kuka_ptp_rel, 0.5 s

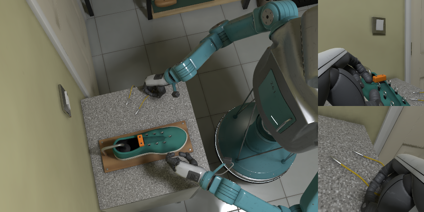R joints 26 26 -25 112 3 -87 76, 534 -229 -4, 22 26 -94, 75 -66 0, 0, tips 18 40 106, 20 50 107, 6 45 63. L joints 40 37 -38 109 61 -32 33, 539 52 146, 13 -79 -60, -87 19 -45, 7, tips 18 -31 107, 18 -62 108, 6 -43 74. Torso joints 302. Base. Camera 656 273 1400, -9 -30 -95, -94 33 -2

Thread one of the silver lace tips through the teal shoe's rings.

L: GRIP(6.8)
